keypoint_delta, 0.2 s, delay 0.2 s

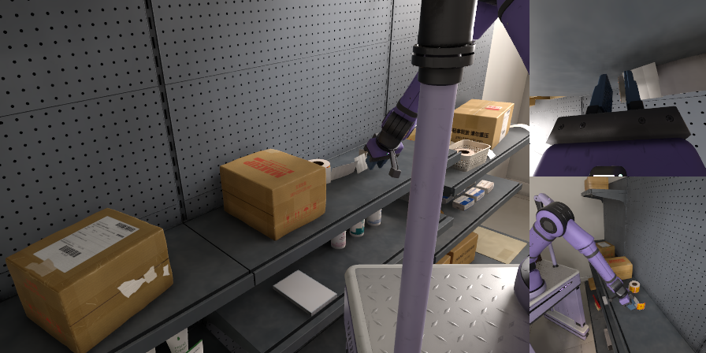R 317 485 1144, -17 82 55, -95 0 -30, 22. Camera 517, -3 41 91, 100 6 0

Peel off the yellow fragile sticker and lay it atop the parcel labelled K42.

R503498511494502497506502501
